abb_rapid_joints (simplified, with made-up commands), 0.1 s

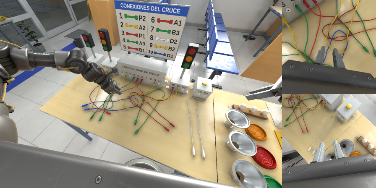R joints 143 71 -124 127 -69 18 -76, 441 -374 297, 30 30 -91, 71 -71 0, 26. L joints 96 49 -114 111 -41 -3 -92, 534 222 100, 23 -43 -87, -88 -47 0, 25. Torso joints 728. Base. Camera 125 12 617, 62 10 -78, 16 -99 0
T_ROB_R: MoveAbsJ [143.1,71.0,-123.8,127.1,-68.5,18.3,-75.6], v10, fine, tool0;
T_ROB_R: g_MoveTo 25.9;
T_ROB_L: MoveAbsJ [96.1,48.6,-114.3,111.1,-40.6,-2.6,-92.3], v10, fine, tool0;
T_ROB_L: g_MoveTo 24.7;
Set_torso [727.7];
Set_base [0.0,0.0,0.0];

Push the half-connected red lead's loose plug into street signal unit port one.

T_ROB_R: MoveAbsJ [143.0,70.9,-123.8,127.1,-68.5,18.2,-75.6], v10, fine, tool0;
T_ROB_L: MoveAbsJ [97.0,56.3,-117.3,110.0,-41.3,12.6,-118.3], v400, fine, tool0;
Set_base [0.2,0.0,0.0];
